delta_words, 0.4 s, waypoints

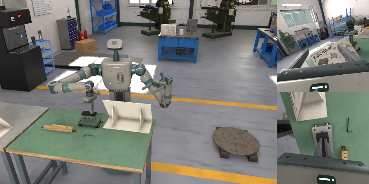R -421 1021 1696, 0 100 -1, -47 -1 -88, 8. L 84 818 1717, -72 7 -69, -68 13 72, 128. Base. Camera 2002, 0 44 90, 100 1 0

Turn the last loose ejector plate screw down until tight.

R right 1 down 1 cw 61 tipright 1 close 8 L right 0 B500500500
